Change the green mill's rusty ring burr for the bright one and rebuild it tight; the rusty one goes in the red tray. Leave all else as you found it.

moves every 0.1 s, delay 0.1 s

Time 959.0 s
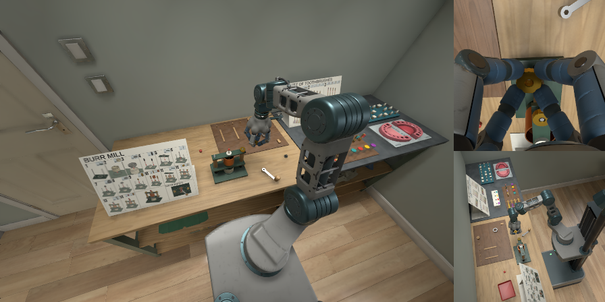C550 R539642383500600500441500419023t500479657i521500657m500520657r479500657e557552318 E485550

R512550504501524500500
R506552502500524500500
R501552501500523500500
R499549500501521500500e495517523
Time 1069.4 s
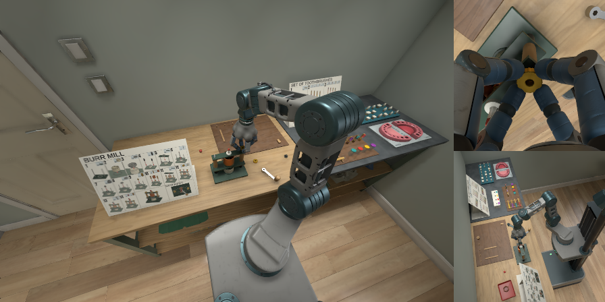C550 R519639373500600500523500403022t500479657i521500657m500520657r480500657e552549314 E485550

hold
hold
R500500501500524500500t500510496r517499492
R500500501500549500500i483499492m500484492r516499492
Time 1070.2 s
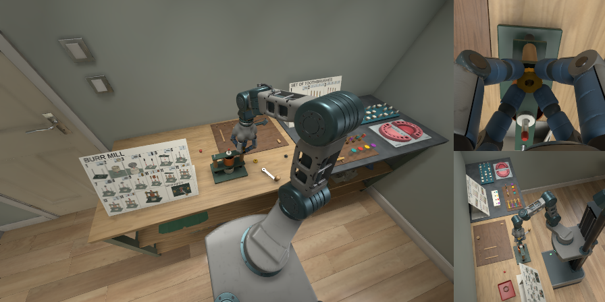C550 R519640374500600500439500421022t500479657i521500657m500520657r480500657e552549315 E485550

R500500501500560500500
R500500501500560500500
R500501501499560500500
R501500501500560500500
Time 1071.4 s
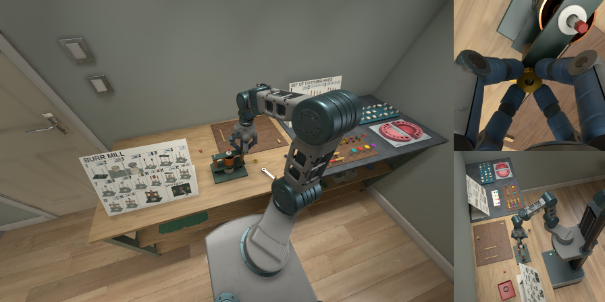C550 R520640374500600500505500600022t500479657i521500657m500520656r480500657e550548314 E485550

R500500500500560500500
R500500500500560500500
R500500500500561500500e498500500
R500500500500561500500
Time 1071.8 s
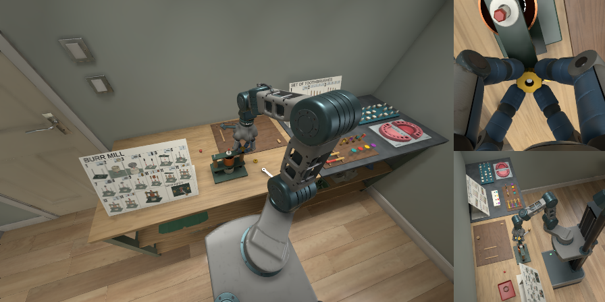C550 R520640373500600500586500551022t500479657i521500657m500520657r480500657e548548313 E485550

R500500500500560500500
R500500500500560500500i484499492r515499492
R500500501500560500500i484499492r515499492
R500500501500556500500i485499492r515499492
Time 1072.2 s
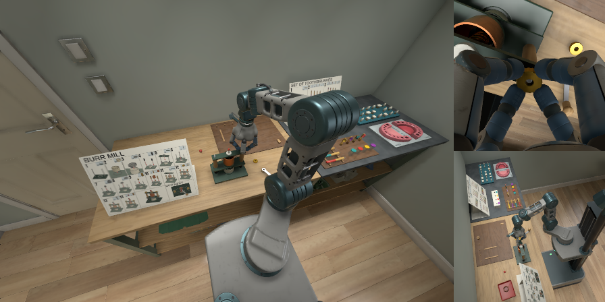C550 R520640373500600500594500466022t500479657i521500657m500520657r480500657e546547312 E485550

R500500501500536500500i485499492r515499492
Ri485499493r515499493
R500500500500502500500i485499493r515499493
Ri485499493r515499493
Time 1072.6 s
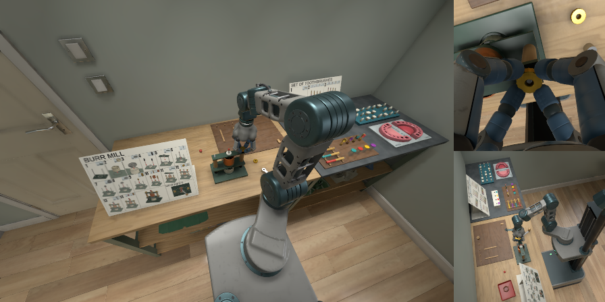C550 R519640373500600500571500430022t500479657i521500657m500520657r480500657e545547312 E485550

Ri485499493r515499493
Rt500507497i488499495m500489495r512499495
R500500501500498500500t500502499i496500498m500496498r504500498
Rt500499500i501500500m500501500r499500500
R500500500500497500500t500497500i503500500m500503500r497500500
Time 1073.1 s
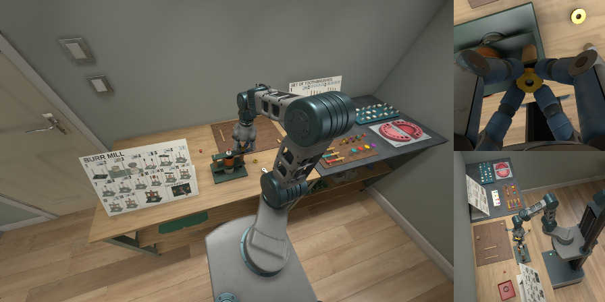C550 R519640373500600500572500431024t500478657i522500657m500521657r479500657e545547312 E485550

R500500500500492500500t500495500i505500500m500505500r495500500
R500500500500473500500t500492500i508500500m500509500r491500500
R500500500500453500500t500494500i506500500m500507500r493500500e507500504
R500500500500442500500
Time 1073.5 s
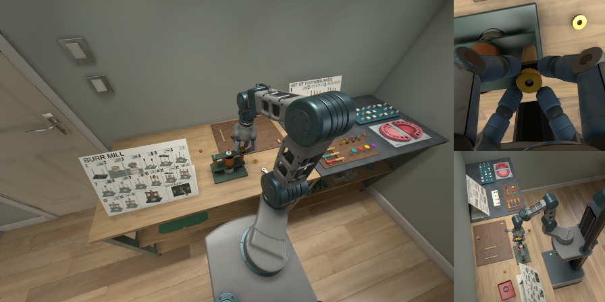C550 R519640373500600500583500444035t500473657i527500657m500526657r474500657e545547312 E485550

R501500500500440500500
R500500500500440500500
R500500501500441500500
R500500501500441500500
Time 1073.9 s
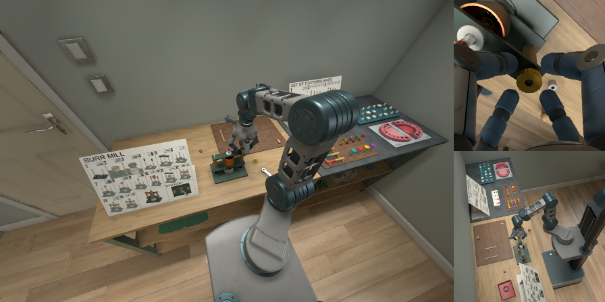C550 R519640373500600500593500537042t500470657i530500657m500530657r470500657e548548313 E485550

R500500500500441500500
R500500500500440500500
R500500500500440500500
R500500500500441500500
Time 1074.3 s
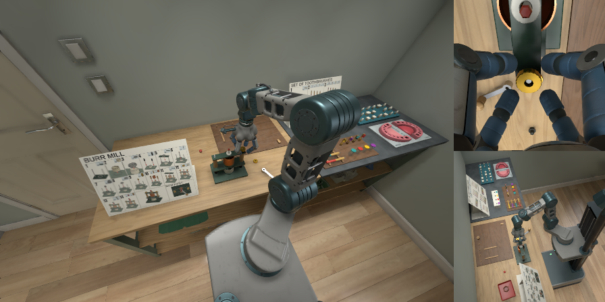C550 R519640374500600500531500595042t500470657i530500657m500531657r470500657e549548314 E485550

R500500500500441500500
R500500500500441500500
R500500500500440500500
R500500500500440500500
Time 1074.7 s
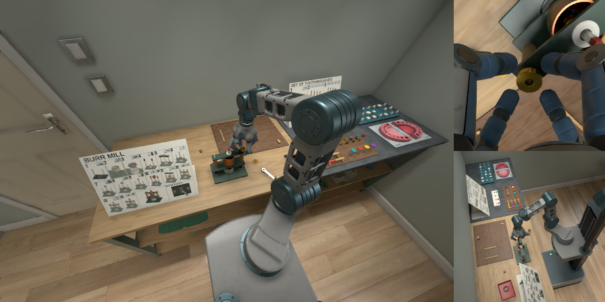C550 R519640374500600500448500585042t500470657i530500657m500531657r470500657e550548314 E485550

R500500500500441500500
R500500500500441500500e505503501
R500500500500441500500
R500499499500440500500
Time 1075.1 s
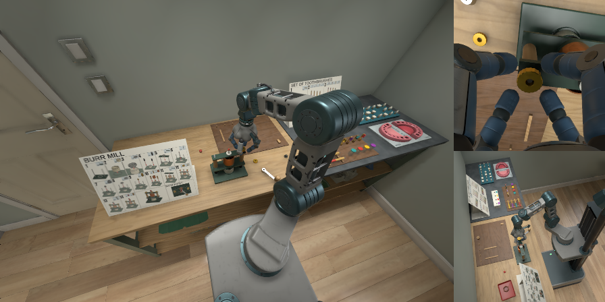C550 R520640373500600500401500515042t500470657i530500657m500531657r470500657e552549314 E485550

R499499500500440500500
R500500500501441500500
R501500500501441500500
R500500500500441500500
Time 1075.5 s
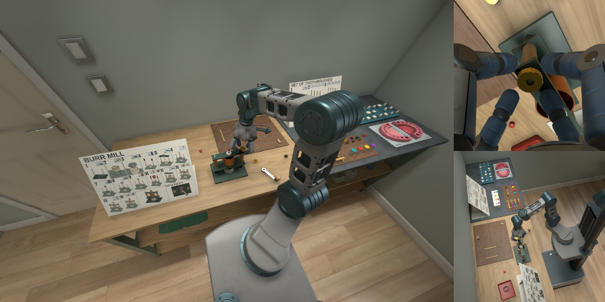C550 R520640373500600500425500434042t500470657i530500657m500531657r470500657e552549314 E485550

R499500500500441500500
R500500500500440500500
R501500500500444500500
R500500500500465500500
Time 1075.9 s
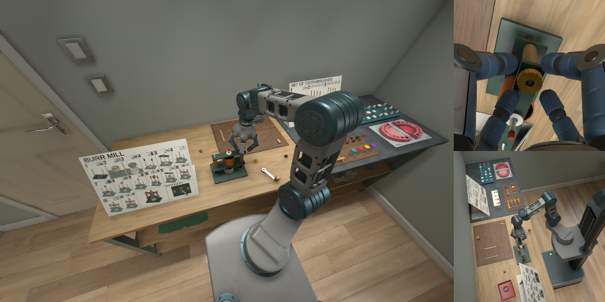C550 R519640373500600500492500400042t500470657i530500657m500531657r470500657e552549315 E485550

R500500500501487500500
hold
hold
R500500500500501500500t500505500i494500500m500495500r506500500
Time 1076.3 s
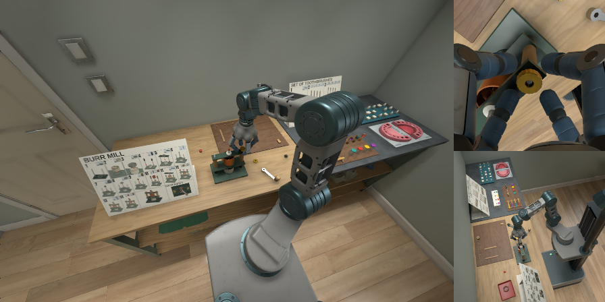C550 R520640374500600500524500403042t500470657i530500657m500531657r470500657e552549314 E485550

R500500500500502500500t500511500i488500500m500489500r512500500
R500500500500504500500t500511500i488500500r512500500
R500500500500509500500t500505500i499500499m500495500r501500499
R500500500499527500500t500501498i496500497m500497498r505500497
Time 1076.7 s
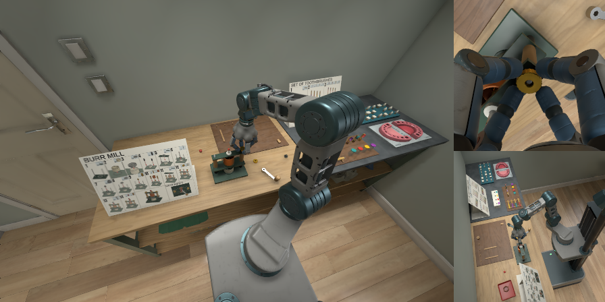C550 R520640374500600501519501402025t500479658i521500658m500523658r478500658e552549314 E485550

R500500500499547500500t500504496i490500494m500491495r511500494
R500500500500557500500t500505497
R500500500500559500500i490500496m500491496r511500495
R500499501500560500500t500506497i489500495m500490495r513500494e501501501
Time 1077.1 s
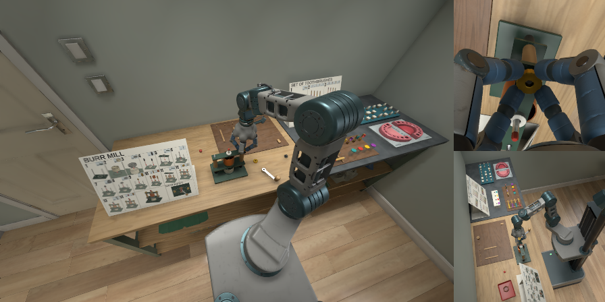C550 R520640373500600500454500411024t500479656i521500656m500521656r478500657e551549314 E485550

R500499501500560500500m500489494
R500499501500560500500t500506497i488500494
R500499501500560500500
R500499501500559500500
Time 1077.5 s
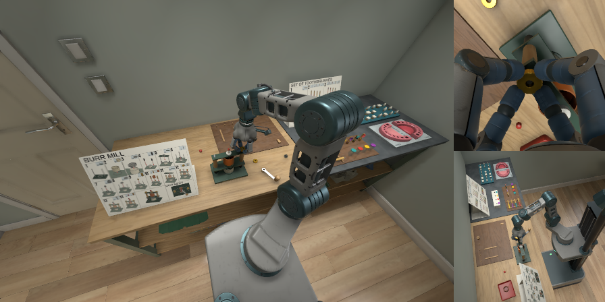C550 R520640373500600500405500468023t500480656i521500656m500521656r479500656e552549314 E485550

R500499501500559500500
R500499501500560500500
R500499501500560500500
R500499501500560500500
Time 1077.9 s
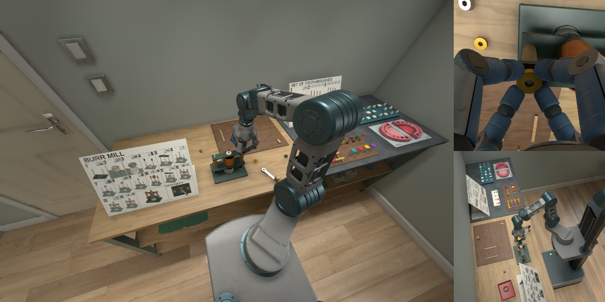C550 R519640373500600500421500561023t500479656i520500656m500521656r479500656e550548314 E485550

R500499501500560500500e500500501
R500499501500560500500
R501499501500559500500
R501499501500559500500
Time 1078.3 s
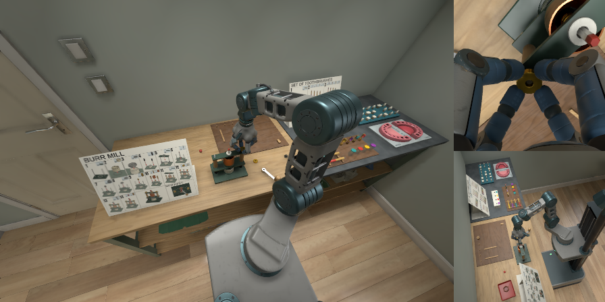C550 R519640373500600500496500600023t500479656i520500656m500521656r479500656e550548314 E485550

R501499501500560500500
R501499501500560500500
R501499501500560500500
R501499501501560500500
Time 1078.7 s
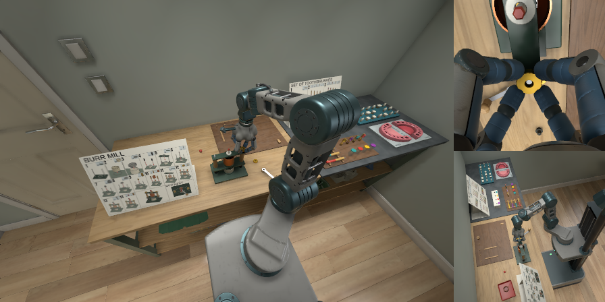C550 R519640373500600499574500568023t500479656i520500656m500521656r479500657e548548314 E485550

R501499500501560500500e499500498
R501499500500560500500
R501499501500559500500
R500499501500560500500
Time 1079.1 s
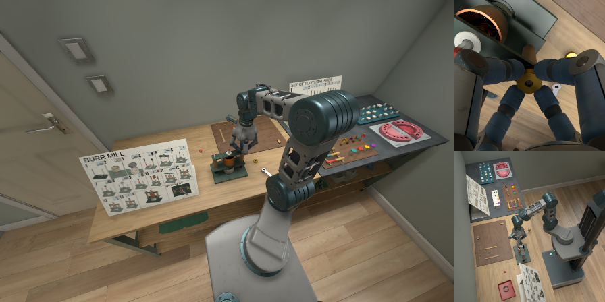C550 R519640373500600500600500497023t500479656i520500656m500521656r479500657e547548313 E485550

R500499500500556500500
R500499500500535500500
R500499500500513500500
Rt500504498i491499496m499492496r511499495
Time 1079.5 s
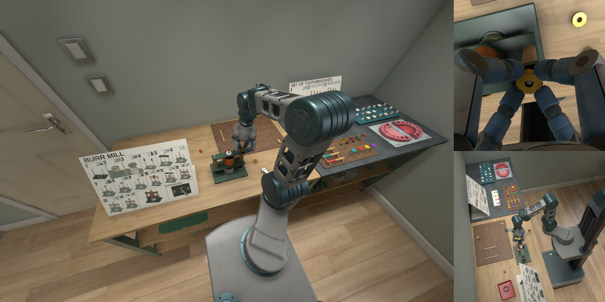C550 R520640373500600500572500430023t500479656i520500656m500521656r479500657e545547312 E485550

Rt500503499i493499497m499494497r509499496
Rt500502499i495499498m499495498r507499497
R500499500500499499500t500501500i498500499m500498499r502500499
R500499500500498499500t500499500i501500500m500501500r499500500
R500499500500497500500t500497500i503500500m500503500r497500500
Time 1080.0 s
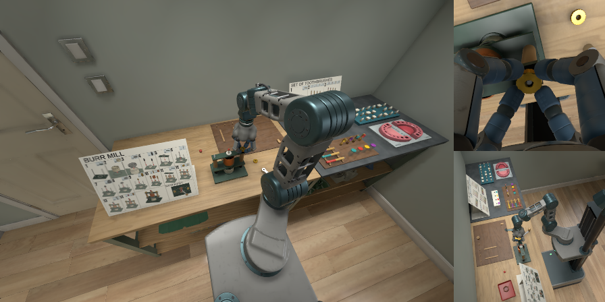C550 R519640373500600500572500431026t500478656i521500656m500523656r477500657e545547312 E485550

R500499500500492500500t500495500i505500500m500504500r495500500
R500500500500473500500t500494500i507500500m500506500r493500500
R500501500500453500500t500495501i506500501m500505501
R501500500500443500500i504500501e509501503
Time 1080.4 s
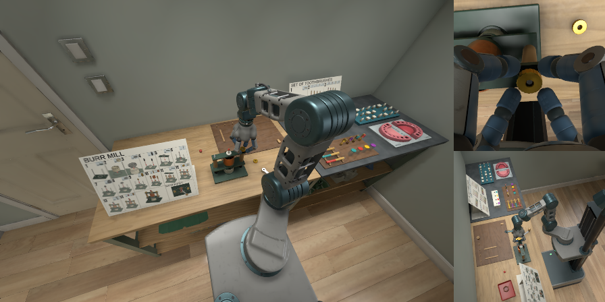C550 R519640373500600500588500453036t500473656i527500656m500527656r472500657e545547312 E485550

R501499500500440500500t500498501m500502501
R501500500500440500500
R499500500500441501500i501500500
R499500500500441500500
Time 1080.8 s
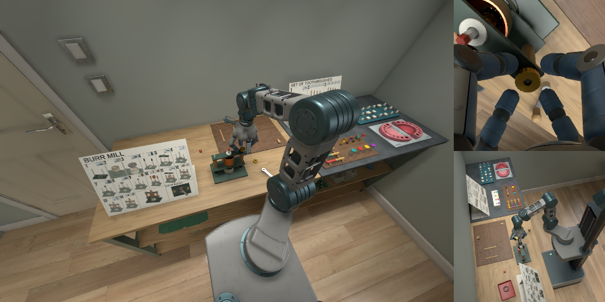C550 R519640373500600500588500547041t500470657i530500657m500530657r470500657e548548313 E485550

R501500500500441500500
R500500500500440500500
R500500500500440500500
R500500500500441500500
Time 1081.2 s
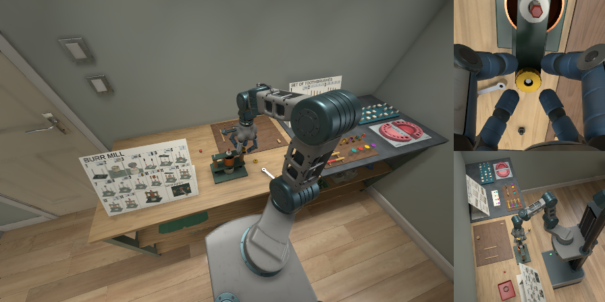C550 R519640374500600500521500598041t500470657i530500657m500530657r470500657e549548314 E485550

R500500500500441500500
R500500500500440500500
R500500500500440500500
R500500500500441500500
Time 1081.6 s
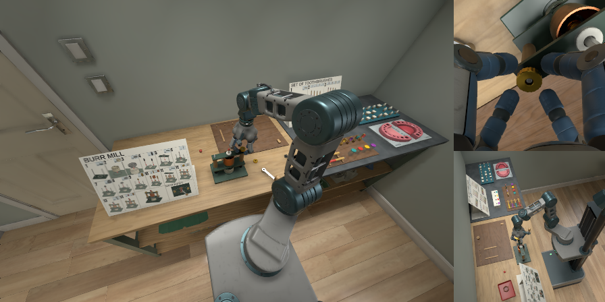C550 R520640374500600500438500579041t500470657i530500657m500530657r470500657e550548314 E485550

R500500500500441500500
R500500500500441500500
R500500500500440500500
R499500500501440500500
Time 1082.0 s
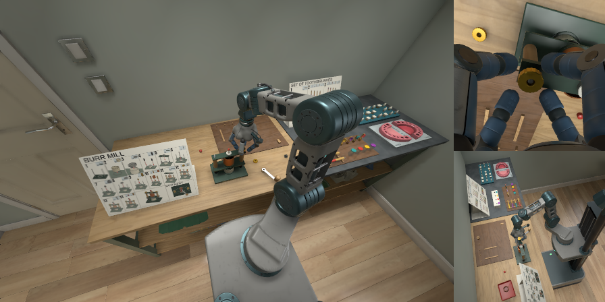C550 R520640374500600500401500515041t500470657i530500657m500530657r470500657e551548314 E485550

R500500500501441500500
R500500500500441500500
R500500500500441500500
R500500500500441500500
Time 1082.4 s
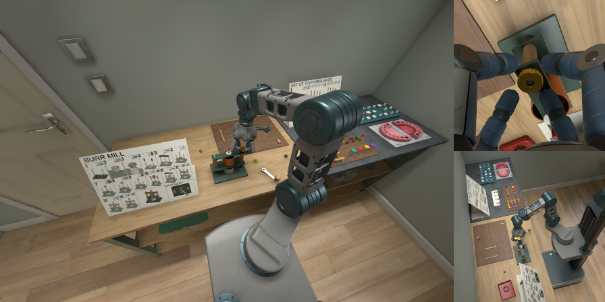C550 R519640374500600500433500426041t500470657i530500657m500530657r470500657e551549315 E485550

R500499499501440500500
R500499500501440500500
R500500500500445500500
R500500500500465500500
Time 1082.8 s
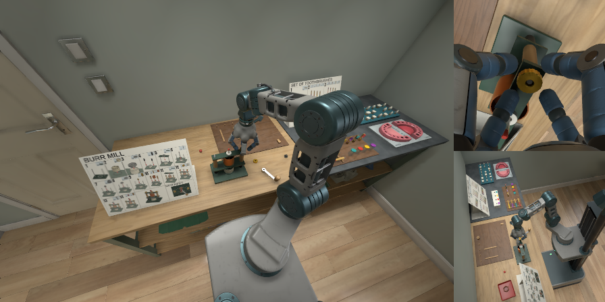C550 R519640374500600500512500401041t500470657i530500657m500530657r470500657e552549315 E485550

R500500500
R500500500500498500500
hold
hold
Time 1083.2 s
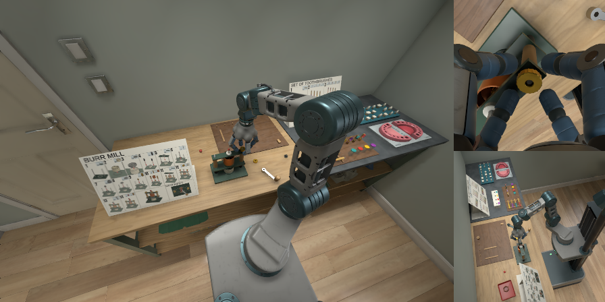C550 R519640374500600500524500403041t500470657i530500657m500530657r470500657e552549315 E485550

R500500500500501500500t500505500i495500500m500495500r505500500
R500500500500502500500t500512500i489500500m500489500r511500500
R500500500500504500500t500512500i489500500m500488500r511500500
R500500500500508500500t500501500i498500500m500498500r502500500e503502500
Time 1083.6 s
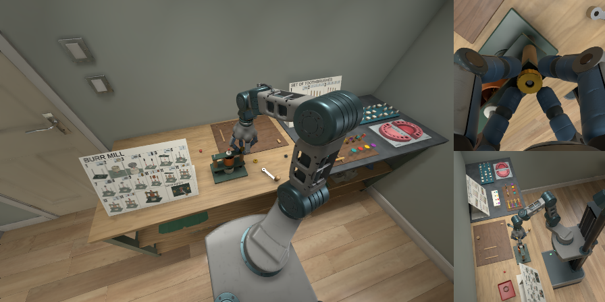C550 R519640374500600500520500402025t500479658i522500657m500523658r477500657e552549315 E485550

R500500500500527500500t500502498i496500498m500495497r504500498
R500500500500547500500t500506496i490500495m500488494r509500495
R500500500500557500500t500509495i487500493m500485492r513500493
R500500500500560500500m500487493
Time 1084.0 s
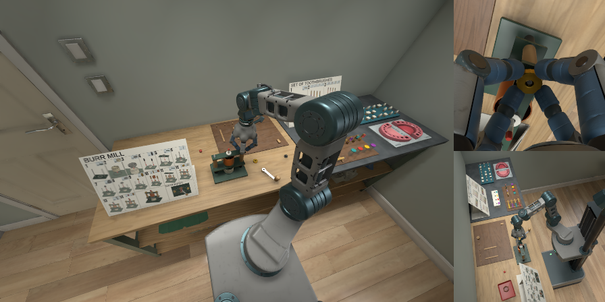C550 R520640373500600500464500407023t500480656i521500656m500521657r479500656e552549314 E485550

R500500500500560500500t500507497
R500499501500560500500i489500495
R500499501500560500500r511500495
R500499501500560500500
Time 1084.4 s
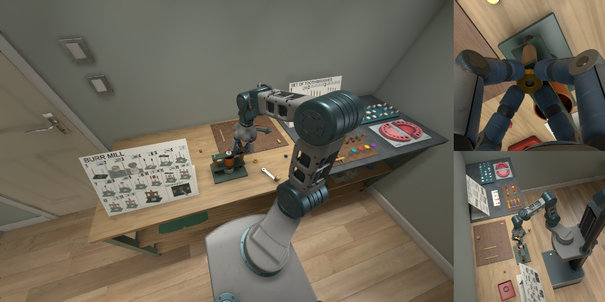C550 R520640373500600500409500458023t500480656i521500656m500521656r479500656e552549314 E485550

R500499501500559500500
R500499501500559500500e500501501
R500499501500560500500
R500499501500560500500
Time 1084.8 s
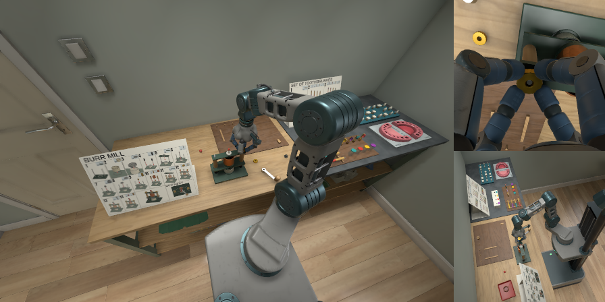C550 R520640373500600500409500542023t500480656i521500656m500521656r479500656e551548314 E485550

R500499501500560500500
R500499501500560500500
R500499501500560500500
R500499501500559500500
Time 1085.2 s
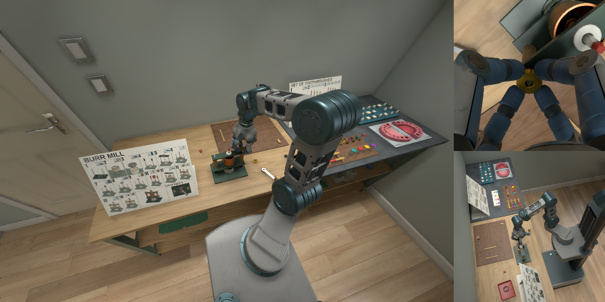C550 R519640373500600500485500599023t500480656i521500656m500521656r479500656e550548314 E485550

R501499501500559500500
R501499501500560500500e501500500
R501499501500560500500
R501499501501560500500
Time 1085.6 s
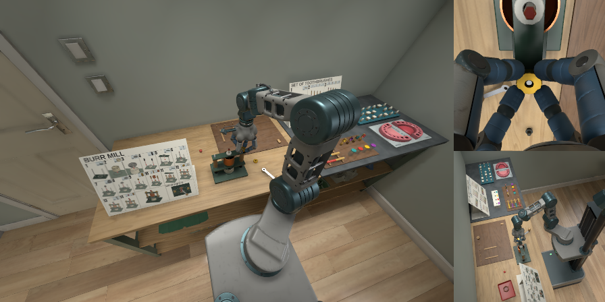C550 R519640373500600500558500582023t500479656i520500656m500521656r479500656e549548314 E485550

R501499501500560500500
R501499501500560500500
R501499500500559500500
R501499500500559500500
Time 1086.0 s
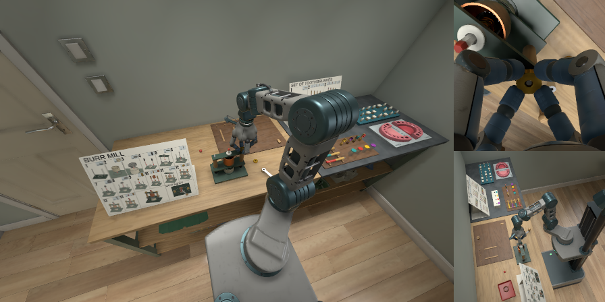C550 R519640373500600500600500498023t500479656i520500656m500521656r479500656e547548313 E485550

R501499500500560500500
R500499500500556499500e497499499
R500499500500535499500
R500499500500513500500
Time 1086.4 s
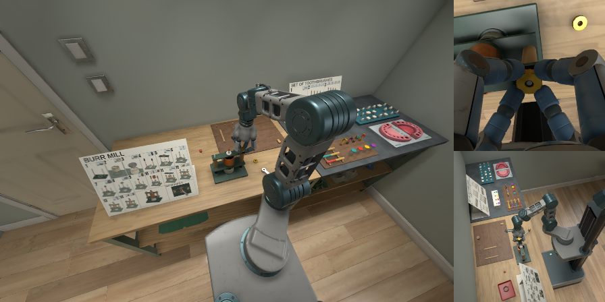C550 R519641373500600500573500431023t500480656i520500656m500521656r479500656e546547313 E485550

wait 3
Ri490499495m500488495r512499495
Ri490499495r512499495
R500498500i490499495r512499495
Ri490499495r512499494
Ri490499495r512499494
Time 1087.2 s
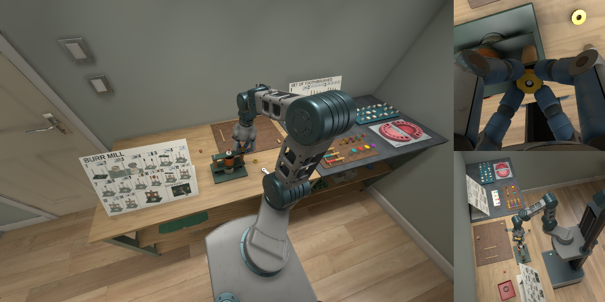C550 R519641373500600500572500430023t500480656i521500656m500521657r479500656e546547312 E485550

Ri490499495r512499494
Ri490499495r512499494
Rt500504498i495499497m500494497r506499497
R500498500500499500500t500499500i499500500m500499500r499500500
R500499500500498500500t500498500i502500500m500502500r498500500
R500499500500496500500t500496500i504500500m500504500r496500500
R500499500500483500500t500493500i507500500m500507500r493500500
R500500500500462500500t500493500i507500500m500507500
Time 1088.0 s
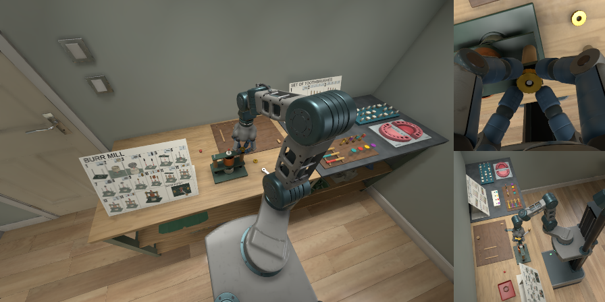C550 R519640374500600500576500434030t500476657i524500656m500525657r475500657e546547313 E485550

R500500499500447500500t500495501i505500501
R501500499500441500500r498500501
R501500500500440500500
R500500500500440500500
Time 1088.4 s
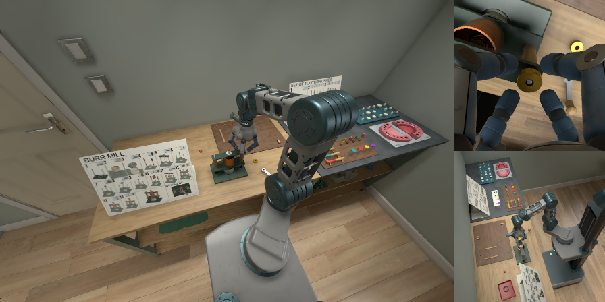C550 R520640373500600500600500505042t500470657i530500657m500531657r470500657e548548313 E485550

R500500500500441500500i501500500
R500500500500441500500
R500500500500441500500
R500500500500440500500
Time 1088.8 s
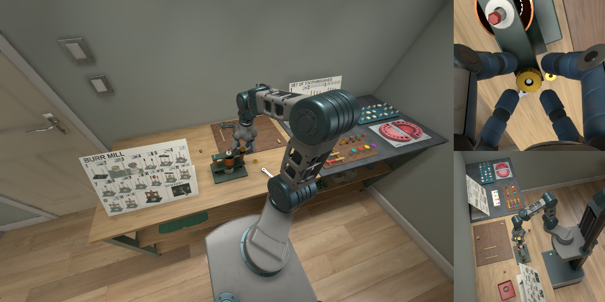C550 R519640373500600500560500580042t500470658i530500657m500531657r469500658e549548314 E485550

R500500500500440500500
R500500500500441500500
R500500500500441500500
R500500500500441500500
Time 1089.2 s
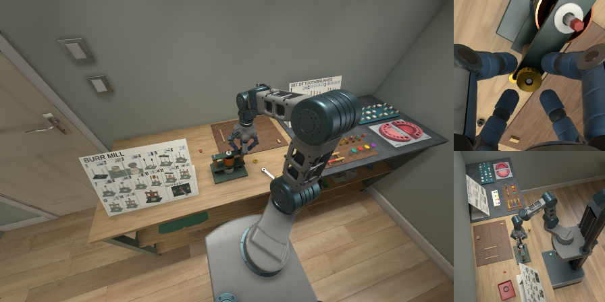C550 R519640373500600500478500598042t500470658i531500657m500531657r469500658e550548314 E485550

R500500500500440500500e505503502
R500500500500440500500
R500500499500441500500
R499500500500441500500
